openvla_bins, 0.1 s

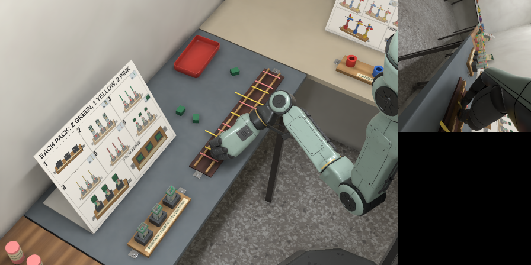R 55 58 1777, -57 24 79, -56 59 -59, 0, tips 19 45 148, 22 67 149, 8 53 83, -14 50 74. Base. Camera 1449, 1 -62 -78

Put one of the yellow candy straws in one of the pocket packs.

128 125 124 125 126 129 0 128 128 128 128 128 128 128 128 128 128 128 128 128 128 128
